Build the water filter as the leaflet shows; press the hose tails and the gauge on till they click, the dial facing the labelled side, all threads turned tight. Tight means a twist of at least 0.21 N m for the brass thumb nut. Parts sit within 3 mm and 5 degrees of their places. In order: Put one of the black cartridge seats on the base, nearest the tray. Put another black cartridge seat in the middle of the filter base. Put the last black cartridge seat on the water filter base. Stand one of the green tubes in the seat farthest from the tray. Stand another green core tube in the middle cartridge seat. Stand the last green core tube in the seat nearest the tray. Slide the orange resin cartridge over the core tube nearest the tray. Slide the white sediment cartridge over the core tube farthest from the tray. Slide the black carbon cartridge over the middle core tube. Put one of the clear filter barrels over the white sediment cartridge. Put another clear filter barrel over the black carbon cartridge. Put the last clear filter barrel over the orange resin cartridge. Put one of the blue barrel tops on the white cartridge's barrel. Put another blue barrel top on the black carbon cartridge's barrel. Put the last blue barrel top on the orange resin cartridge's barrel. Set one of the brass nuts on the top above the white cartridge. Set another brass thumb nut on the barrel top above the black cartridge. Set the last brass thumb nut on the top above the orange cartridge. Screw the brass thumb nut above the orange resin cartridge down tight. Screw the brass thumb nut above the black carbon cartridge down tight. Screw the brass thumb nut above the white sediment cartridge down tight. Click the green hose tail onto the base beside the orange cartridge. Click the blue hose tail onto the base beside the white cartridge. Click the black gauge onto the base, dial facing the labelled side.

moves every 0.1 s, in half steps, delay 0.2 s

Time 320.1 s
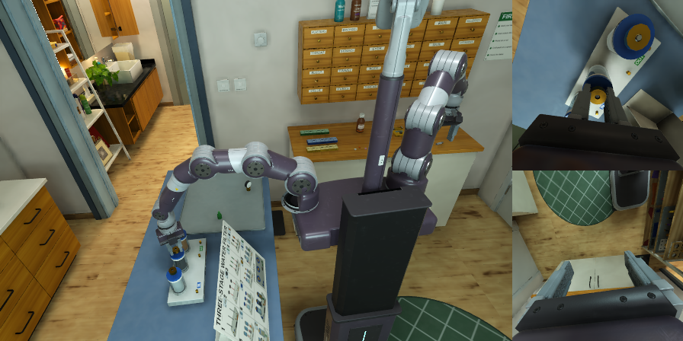C536 R678673525500600500401500490094e646582482 L402743452500600501597499525027e456632451

L504498499500604500500
L503498498500604500500
L503498498500604500500
L503498498500604500500
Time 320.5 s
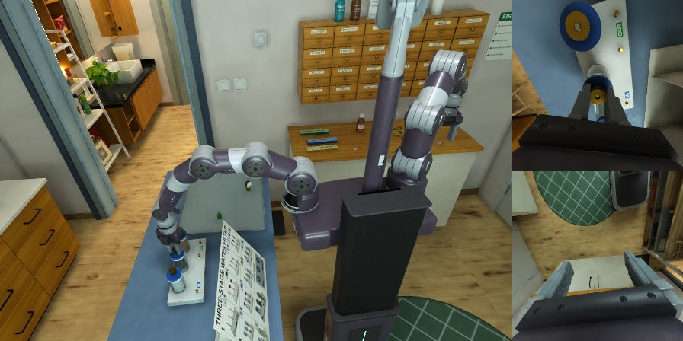C536 R678673525500600500401500490094e646582482 L402743452501600500586499449027e456632451

L503498498501604502500
L503498498501604502500
L502498499498604501500
L503498500500604503500
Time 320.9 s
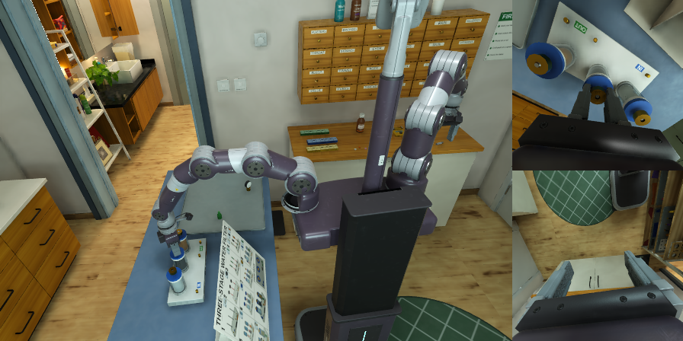C536 R678673525500600500401500490094e646582482 L403743452501600501525500403027e456632451

L503498500501604502500
L503498500500604500500
L503498500498604501500
L503498500501604502500
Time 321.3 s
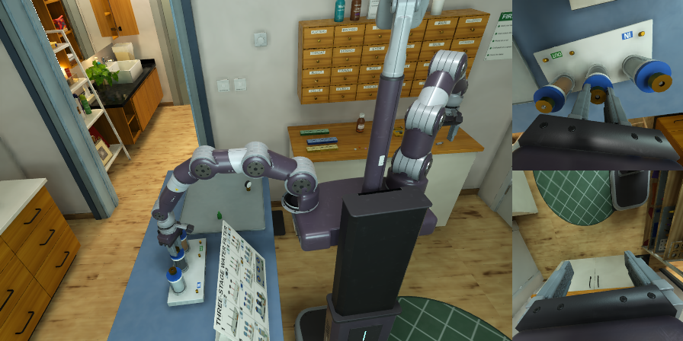C536 R678673525500600500401500490094e646582482 L403743452501600500449501414027e456633451

L503498500501604502500
L503498500500604503500
L503498500498604501500
L503498500500604500500
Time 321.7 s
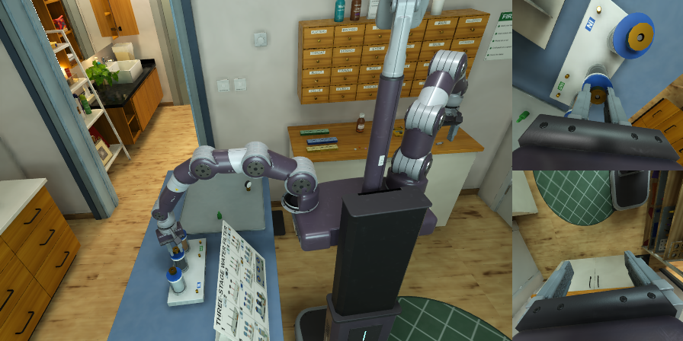C536 R678673525500600500401500490094e646582482 L402743451501600500403501475027e457632451

L503498500501604502500
L504498502501604502500
L506498501501604502500
L506498501501604502500
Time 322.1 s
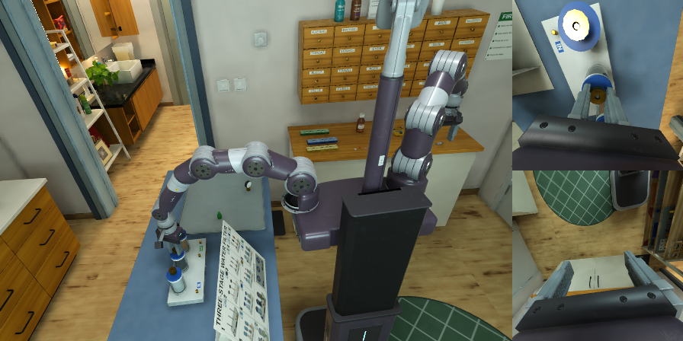C536 R678673525500600500401500490094e646582482 L402743452501600500414501550027e457633451

L506498501500596500500
L506498501500560500500
L506498501501522502500
hold
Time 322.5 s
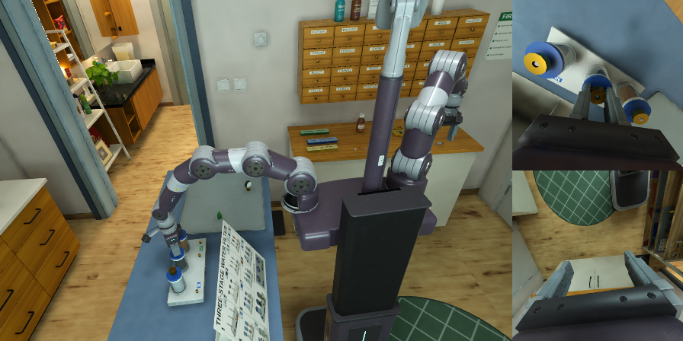C536 R678673525500600500401500490094e646582482 L402743452501600500462501592027e457632451

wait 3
L506498501500500500510
L506498501500500500508
hold
hold
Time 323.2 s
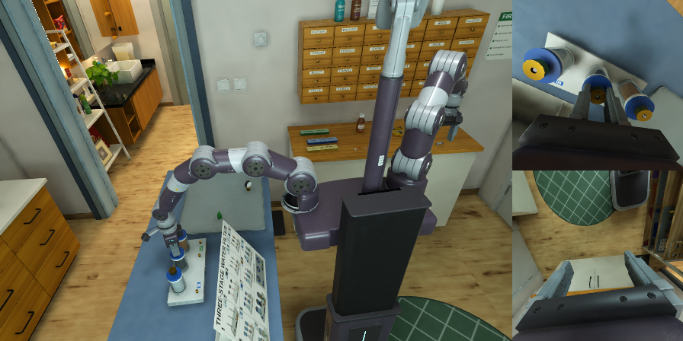C536 R678673525500600500401500490094e646582482 L402743452500600500464500593036e457632451

L506498498500476500500
L506498498500434500500
L506500498500406500500
L507500500498396501500
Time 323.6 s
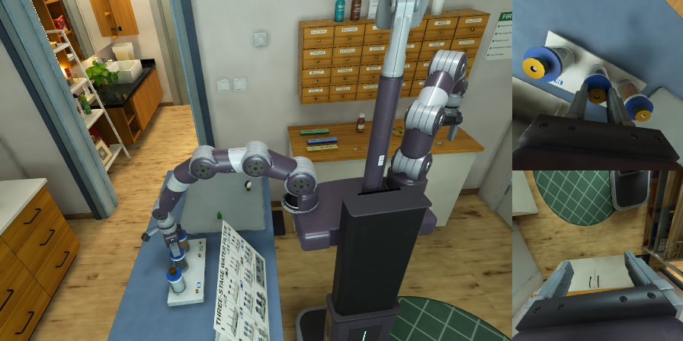C536 R678673525500600500401500490094e646582482 L402743452501600500444501583035e457632451

L506500501498396501500
Re460484475 L506498501500396500500e478550496
L507498500501396502500
L506500498500396500500
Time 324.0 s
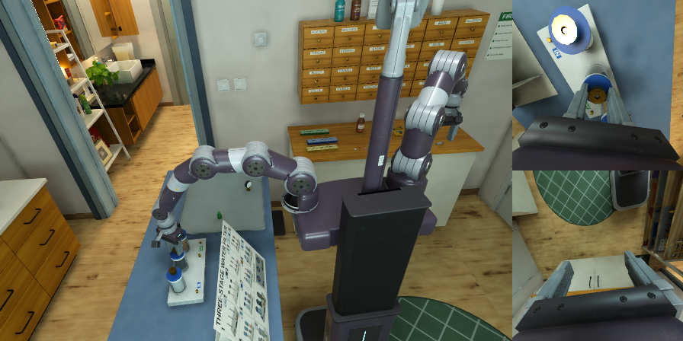C536 R678673525500600500401500490094e646582482 L402743452501600499404501529035e456632451

L504500499500396500500
L506498501500396500500
L506498501500396500500
L507498500500396500500
